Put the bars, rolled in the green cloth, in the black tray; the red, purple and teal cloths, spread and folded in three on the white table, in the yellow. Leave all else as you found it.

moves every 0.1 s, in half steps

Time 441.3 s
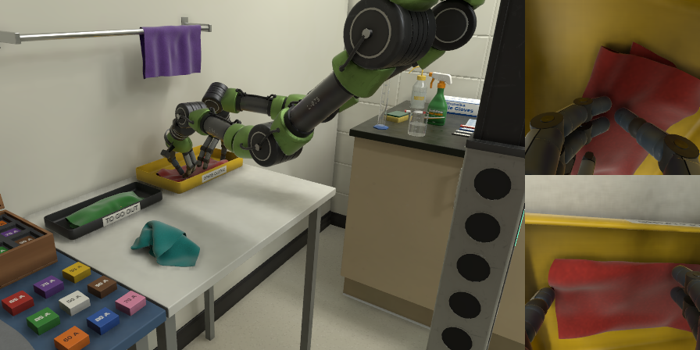C522 R460631607478597493458484411118t500432645i512567647m488567647e546569565 L439632583507597524413494548003t500511645i512490646m488491646e509579497

R492502509
R490502510
R489502512
R489502512 Li500497502
R488502510
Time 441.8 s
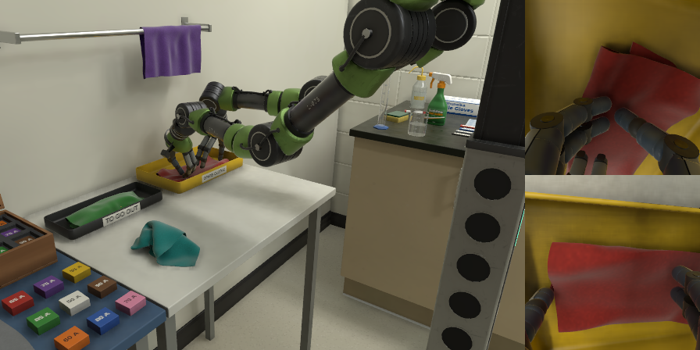C522 R457631609478597493458484411119t500431645i512567647m488567647e543563567 L439632583507597524413494548003t500511645i512490646m488491646e509579497

R491502508
R492502506t500501501
Li500496501
R500502503
hold
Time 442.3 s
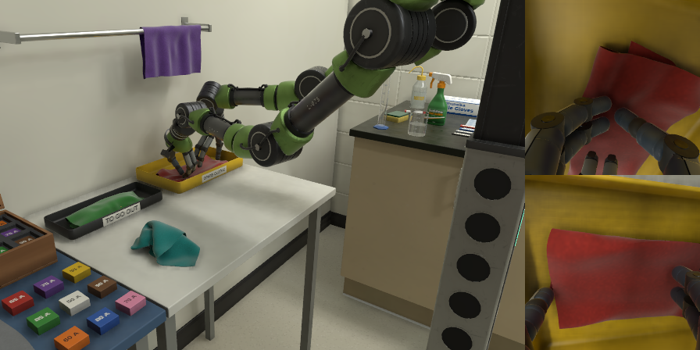C522 R455631611478597493458484411119t500431646i512567647m488567647e540557569 L439632583507597524413494548003t500511645i512490647m488491646e509579497

Rt500502500
hold
hold
R502502499500500503500
R500502500
R497502503502500506500
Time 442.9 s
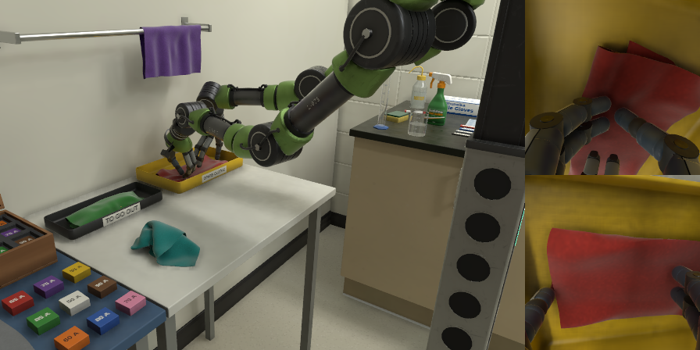C522 R455631611478597494458485411118t500432645i512567647m488567647e539557569 L439632583507597524413494548003t500511645i512490647m488491646e509579497

R495502504502498509500
R494504505503498510500
R495504507502500509500
R494504505504500507500
R495502504502500506500
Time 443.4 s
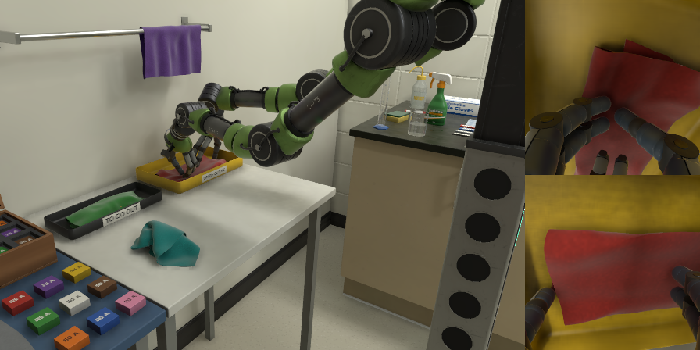C522 R453631613472596497459486410118t500432645i512567647m488567647e541559568 L439632583507597524413494548003t500511645i512490647m488491646e509579497

hold
R503502500 Li500497501
hold
Li500498501
hold
Lt500501500m500499500
R504498499 L502496499
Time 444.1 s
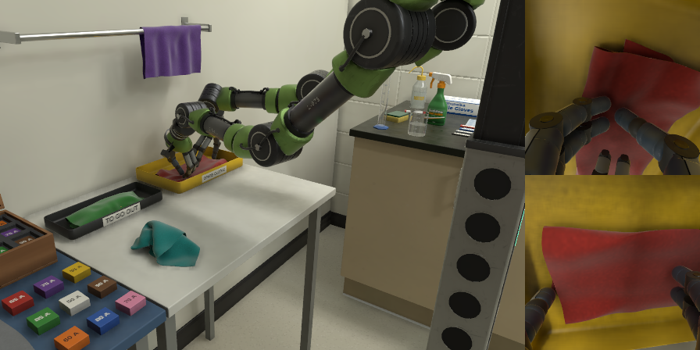C522 R452631613471596498459486410118t500432646i512567647m488567647e541560568 L439632583507597524413494548004t500511645i512490647m488490646e509579497

R506492498 L502490499t500501500i500497501m500498500
R506484498t500499500 L502480496t500501500i500496501
R506476498 L502470496t500501500
R507466496 L503462495t500501500i500500499
R509464495t500501500i500501500 L503458495t500502500i500500499m500498500
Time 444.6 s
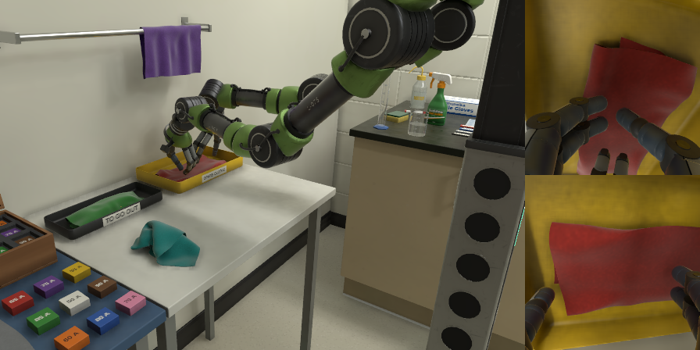C522 R453627613471596497459485410119t500431646i512567647m488567647e542563568 L439628583507597524413494548007t500512645i512487647m488489646e510580497

R508466494501498502500t500505501i500497501m500497501 L502460493501500502500
R509468492501496502500t500503500i500497500m500497500 L502462490501500504500t500503500i500498500m500497500
R515466490505492503500t500506501i500496501m500495501 L504464486502498509500
R521466488511488504500t500515502i500489502m500488502 L506462479503498513500t500504500i500497500m500496500
R527464483515482506500t500503499i500497499m500497499 L510462474505496519500
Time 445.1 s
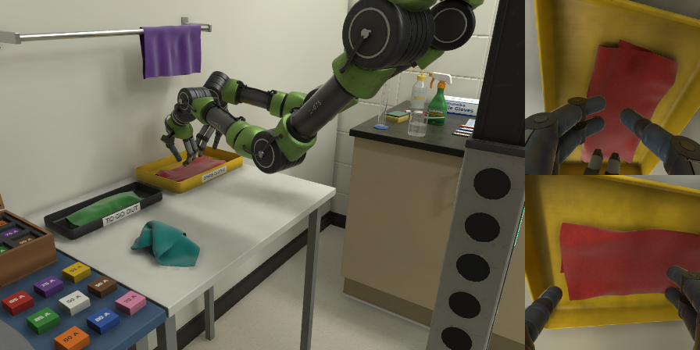C522 R455620611469595500464488407100t500442647i512560648m488559648e547570565 L439620580501597526413488547014t500517645i512485647m488485646e512582495

R530464480519476508500t500501499m500498499 L509460470506496523500t500504500i500497500m500496500
R532464479523474509500i500501498m500501498 L512462467506496526500t500502500
R532464479526472510500t500505500i500498500m500497500 L512462467507496528500t500503500i500496500m500497500
R532464479526472510500t500516501i500489502m500489502 L512464467508494529500i500497500
R530466480528472508500t500504500i500495500m500496500 L512464470510494528500t500503500i500497500m500497500
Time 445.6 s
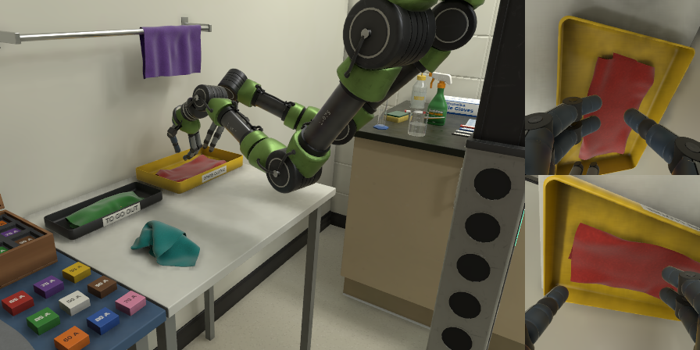C522 R462612607462592509484503401088t500449647i512555648m488554648e558584559 L441611573480593531415468543023t500521645i512480647m488481646e520591487

R526466481528474508500t500499499 L511466473510494525500i500498500
R523468484528476508500t500501499i500500499m500499499 L511468476512496524500t500503500i500497500m500497500
R519468485528478508500t500509500i500496500m500495500 L509470477512496521500
R519470485531478506500t500501500i500500499m500500499 L509470477512496521500t500503500i500497500m500497500
R516470482532476505500t500504500i500495500m500496500 L511470478512494521500
